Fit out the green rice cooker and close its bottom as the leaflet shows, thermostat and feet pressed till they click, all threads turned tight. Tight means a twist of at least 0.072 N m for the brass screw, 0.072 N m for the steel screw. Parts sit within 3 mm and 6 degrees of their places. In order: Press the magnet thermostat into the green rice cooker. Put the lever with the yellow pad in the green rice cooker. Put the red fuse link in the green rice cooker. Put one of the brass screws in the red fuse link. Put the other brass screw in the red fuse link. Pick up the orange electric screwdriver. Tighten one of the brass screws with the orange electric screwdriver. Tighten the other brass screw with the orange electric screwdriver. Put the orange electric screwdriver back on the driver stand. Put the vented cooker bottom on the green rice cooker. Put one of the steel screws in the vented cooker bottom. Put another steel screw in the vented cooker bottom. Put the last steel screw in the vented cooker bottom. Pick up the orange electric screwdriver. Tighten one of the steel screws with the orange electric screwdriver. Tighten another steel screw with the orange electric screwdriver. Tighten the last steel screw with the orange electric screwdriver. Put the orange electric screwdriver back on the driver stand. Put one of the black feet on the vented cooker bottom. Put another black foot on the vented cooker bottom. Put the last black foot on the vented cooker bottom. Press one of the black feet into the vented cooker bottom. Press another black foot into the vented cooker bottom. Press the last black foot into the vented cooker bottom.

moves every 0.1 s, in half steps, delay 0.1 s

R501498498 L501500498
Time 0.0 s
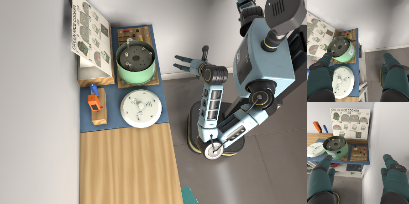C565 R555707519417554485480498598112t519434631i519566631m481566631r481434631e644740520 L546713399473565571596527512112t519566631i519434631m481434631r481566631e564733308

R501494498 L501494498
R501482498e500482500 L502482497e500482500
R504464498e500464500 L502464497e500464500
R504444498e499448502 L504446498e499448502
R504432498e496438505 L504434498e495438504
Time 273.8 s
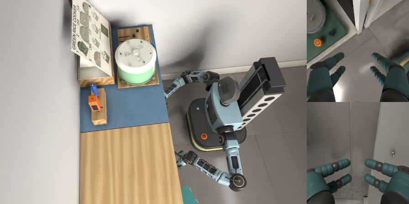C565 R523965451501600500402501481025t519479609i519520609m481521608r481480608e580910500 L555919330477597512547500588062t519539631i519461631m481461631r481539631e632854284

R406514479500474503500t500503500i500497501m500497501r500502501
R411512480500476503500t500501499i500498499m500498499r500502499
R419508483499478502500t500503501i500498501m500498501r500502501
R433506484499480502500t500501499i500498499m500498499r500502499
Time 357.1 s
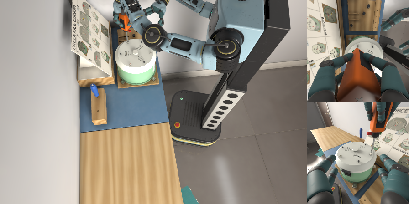C565 R500738481448538423417500556100t519442631i519559631m481558631r481442631e598732495 L468718465502600500599498513018t519518629i519483629m481484629r481518629e508675401

L504506498i502548454m502547455r502451451
L502508497i502548454m502547455r502451451
L502510497i502548454m502547455r502451451
L501508496i502548454m502547455r502451451
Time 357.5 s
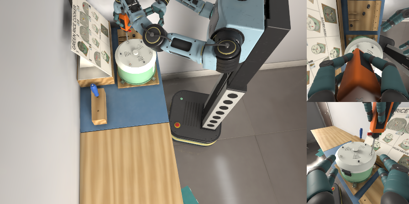C565 R500738481448538423417500556100t519442631i519559631m481558631r481442631e598732495 L469718465502600500599498513018t519518629i519483629m481484629r481518629e508676401

Li502548455m502547456r502451452
Li502548455m502547456r502451452
Li502548455m502547456r502451452
Li502548455m502547456r502451452
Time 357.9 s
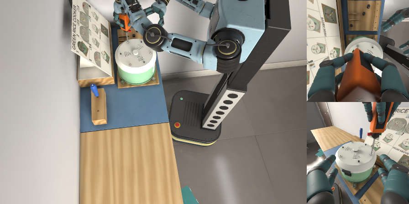C565 R500738481448538423417500556100t519442631i519559631m481558631r481442631e598732495 L469718465502600500599498512018t519518629i519483629m481484629r481518629e508676401

L502506497i502548455m502547456r502451452
Li502548454m502547455r502451451
Li502548454m502547455r502451451
L501506496500502500500i502548454m502547455r502451451
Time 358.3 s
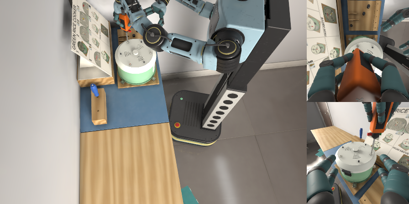C565 R500738481448538423417500556100t519442631i519559631m481558631r481442631e598732495 L469719465502600500599498513018t519518629i519483629m481484629r481518629e508676401

Li502548455m502547456r502451452
Lt499468483i502548455m502547456r502451452
Li502548454m502547455r502451451
Li502548455m502547456r502451451
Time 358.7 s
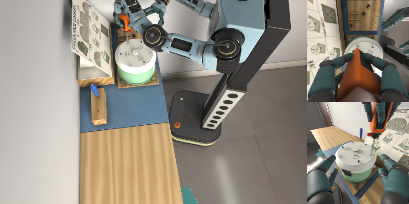C565 R500738481448538423417500556100t519442631i519559631m481558631r481442631e598732495 L469719465502600500599498512018t519518629i519483629m481484629r481518629e508676401

L501506498i502548455m502547456r502451451
Li502548454m502547455r502451451
L502508497i502548454m502547455r502451451
L501506496i502548455m502547456r502451451
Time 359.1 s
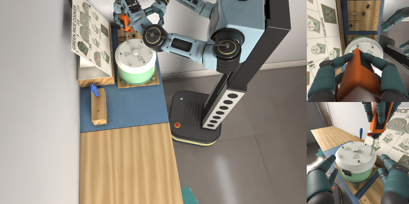C565 R500738481448538423417500556100t519442631i519559631m481558631r481442631e598732495 L469719465502600500599498512018t519518629i519483629m481484629r481518629e508676401

L501506496i502548455m502547456r502451451
Li502548455m502547456r502451451
Li502548455m502547456r502451451
Li502548455m502547456r502451451
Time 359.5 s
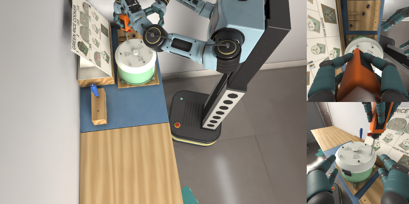C565 R500738481448538423417500556100t519442631i519559631m481558631r481442631e598732495 L469719465502600500599498512018t519518629i519483629m481484629r481518629e508676401

L502508497i502548455m502547456r502451451
Li502548455m502547456r502451451
Li502548455m502547456r502451451
L501506496i502548455m502547456r502451451
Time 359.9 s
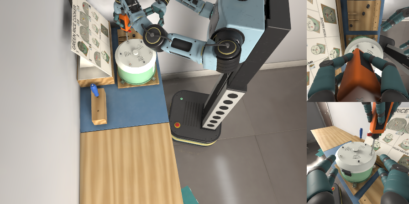C565 R500738481448538423417500556100t519442631i519559631m481558631r481442631e598732495 L469719465502600500599498512018t519518629i519483629m481484629r481518629e508676401

Lt498469483i502548455m502547456r502451451
Li502548455m502547456r502451451
Li502548455m502547456r502451451
L502508497i502548455m502547456r502451451
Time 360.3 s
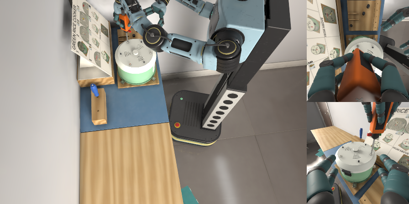C565 R500738481448538423417500556100t519442631i519559631m481558631r481442631e598732495 L469719465502600500599498512018t519518629i519483629m481484629r481518629e508676401

Li502548455m502547456r502451451
Li502548455m502547456r502451451
L500506497i502548455m502547456r502451451
Li502548455m502547456r502451451
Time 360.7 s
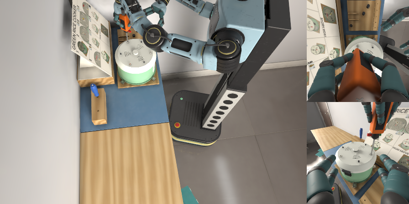C565 R500738481448538423417500556100t519442631i519559631m481558631r481442631e598732495 L469719465502600500599498512018t519518629i519483629m481484629r481518629e508676401

Li502548455m502547456r502451451
L502506497i502548455m502547456r502451451
L502508497i502548455m502547456r502451451
Li502548455m502547456r502451451
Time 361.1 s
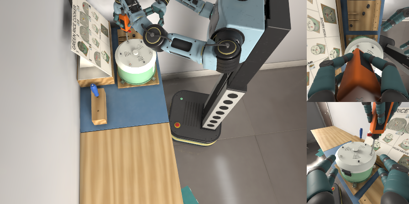C565 R500738481448538423417500556100t519442631i519559631m481558631r481442631e598732495 L469719465502600500599498512018t519518629i519483629m481484629r481518629e508676401

Li502548455m502547456r502451451
Li502548455m502547456r502451451
Li502548455m502547456r502451451
L501506496500502500500i502548455m502547456r502451451
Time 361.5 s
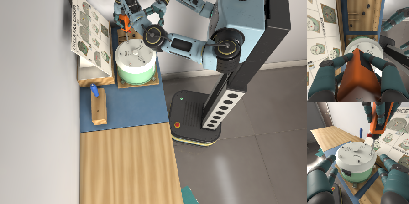C565 R500738481448538423417500556100t519442631i519559631m481558631r481442631e598732495 L469719465502600500599498512018t519518629i519483629m481484629r481518629e508676401

Li502548455m502547456r502451451
L502508497i502548455m502547456r502451451
Li502549455m502547456r502451451
Li502549454m502547456r502451450
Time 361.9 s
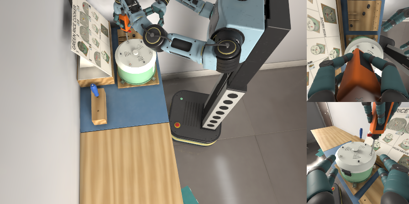C565 R500738482448538423417500556100t519442631i519559631m481558631r481442631e598732495 L468719465502600500599498512018t519518629i519483629m481484629r481518629e508676401

L504506495i502549454m502547456r502451450
Li502549454m502547456r502451450
Li502549454m502547456r502451450
Li502549454m502547456r502451450
L501508496i502549454m502547456r502451450
Li502549454m502547456r502451450
Li502548454m502547456r502451450
Li502548454m502547456r502451450
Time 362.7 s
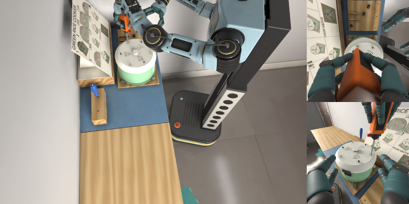C565 R500738481448538423417500556100t519442631i519559631m481558631r481442631e598732495 L469719465502600500599498513018t519518629i519483629m481484629r481518629e508676401

L502506497i502548454m502547456r502451450
Li502548454m503547456r502451450
Li502549454m503547456r502451450
Li502548454m503547456r502451450
Li502548454m503547456r502451450
Li502548454m503547456r502451450
Li502548454m503547456r502451450
Li503548454m503547456r502451450
Li503548454m503547456r502451450
L502492497i503548454m503547456r502451450
L505474494i503548454m503547456r502451450
L530464482i503548454m503547456r502451450
L564458463i503548454m503547456r502451450e477514436
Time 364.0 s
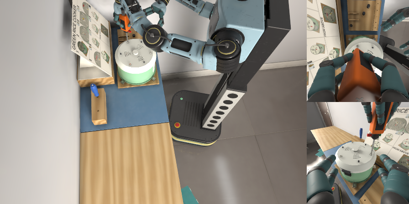C565 R500738482448538423417500556100t519442631i519559631m481558631r481442631e598732495 L469719465502600500599498512018t519518629i519483629m481484629r481518629e508676400

L601456442t499466477i500549455r500450455e469512406
L627468427e469500393
L631496425e473492397
L623508429e479478403
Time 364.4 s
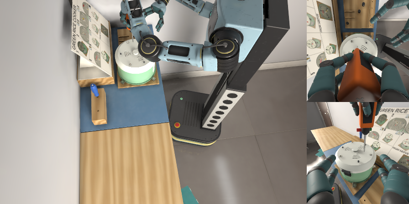C565 R500737481448538423417500556100t519442631i519559631m481558631r481442631e599732495 L480714459500600501599500511018t519517628i519483629m481484629r481518630e504679388

L603510439e483464421
L585506451e489466440
L560502465e493470465
hold
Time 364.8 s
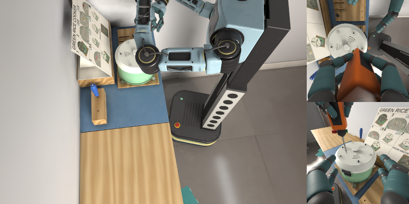C565 R500738481449538423417500556100t519442631i519559631m481558631r481442631e598732495 L497715449501600501599499511018t520517628i519483629m481484629r481518630e501675374

L515498489498500499500
hold
hold
hold
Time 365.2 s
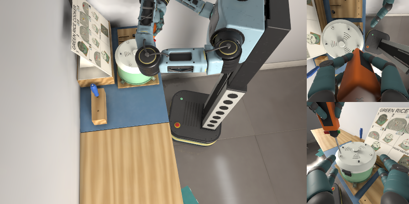C565 R500738481448538423417500556100t519442631i519559631m481558631r481442631e598732495 L501715447501600500599499511018t520517628i519483629m481484629r481518630e500673371

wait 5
Lt499467479
hold
L503498500
hold
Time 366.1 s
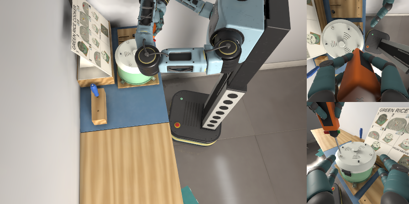C565 R500738481448538423417500556100t519442631i519559631m481558631r481442631e598732495 L501715447501600500599499511018t520517628i519483629m481484629r481518630e500673372

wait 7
L505502496
L507506493
L507510493
L506510495
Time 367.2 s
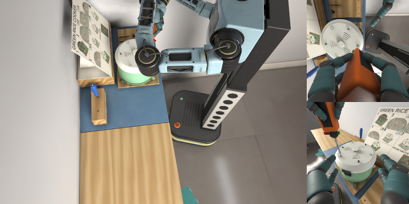C565 R500738481448538423417500556100t519442631i519559631m481558631r481442631e598732495 L502716447501600500599499511018t520517628i519483629m481484629r481518630e500673371

L504508498
hold
L501502498
hold
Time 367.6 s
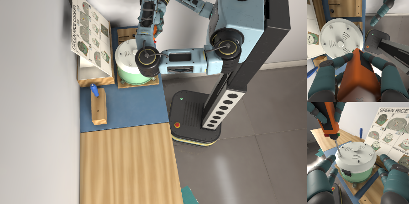C565 R500738481448538423417500556100t519442631i519559631m481558631r481442631e598732495 L502718446501600500599499511018t520517628i519483629m481484629r481518630e501674371

hold
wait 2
L504500498
L504504498
L504508498
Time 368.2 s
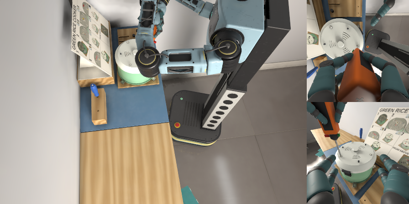C565 R500738481448538423417500556100t519442631i519559631m481558631r481442631e598732495 L502718446501600500599499511018t520517628i519483629m481484629r481518630e501674371

L501510498
L501512498
L501510498
L501508498
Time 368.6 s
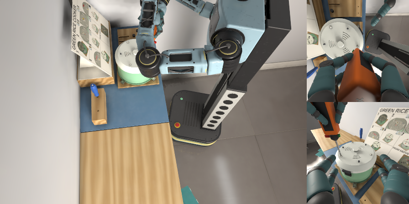C565 R500738481448538423417500556100t519442631i519559631m481558631r481442631e598732495 L502718446501600500599499511018t520517628i519483629m481484629r481518630e501674371

hold
L501506498
hold
hold
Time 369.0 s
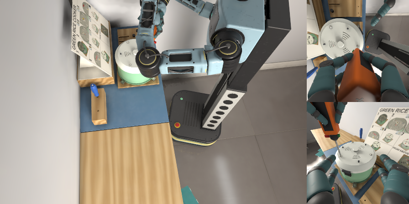C565 R500738481448538423417500556100t519442631i519559631m481558631r481442631e598732495 L502718446501600500599499511018t520517628i519483629m481484629r481518630e501675371

hold
hold
L501506498
hold
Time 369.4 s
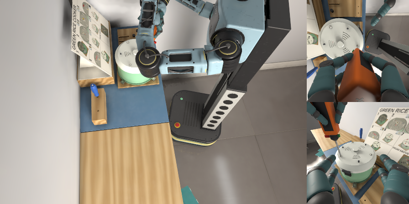C565 R500738481448538423417500556100t519442631i519559631m481558631r481442631e598732495 L502719446501600500599499511018t520517628i519483629m481484629r481518630e501675371

L501508498
hold
hold
L502506497
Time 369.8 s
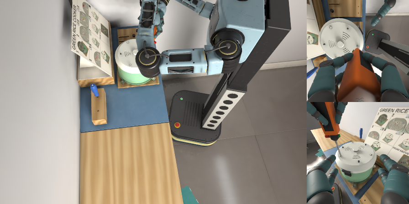C565 R500738481448538423417500556100t519442631i519559631m481558631r481442631e598732495 L502719446501600500599499511018t520517628i519483629m481484629r481518630e501675371

hold
hold
L503506500
hold
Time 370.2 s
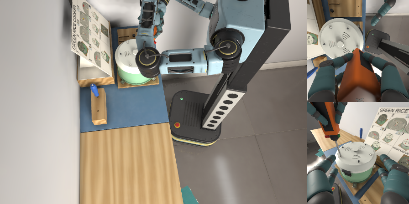C565 R500738481448538423417500556100t519442631i519559631m481558631r481442631e598732495 L502719446501600500599499511018t520517628i519483629m481484629r481518630e501675371

hold
L501506498
hold
L501508498
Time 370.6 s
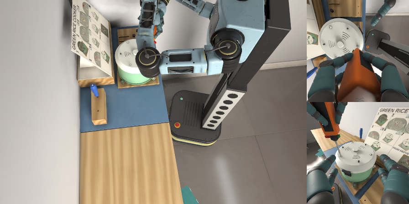C565 R500738481448538423417500556100t519442631i519559631m481558631r481442631e598732495 L502719446501600500599499511018t520517628i519483629m481484629r481518630e501675371

hold
Lt498468480i501548455m501547456r501450455
L501506498
L501506498500502500500
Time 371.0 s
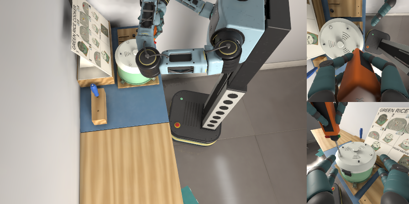C565 R500738481448538423417500556100t519442631i519559631m481558631r481442631e598732495 L502719446501600500599499511018t520517628i519483629m481484629r481518630e501675371

hold
hold
hold
L504506498
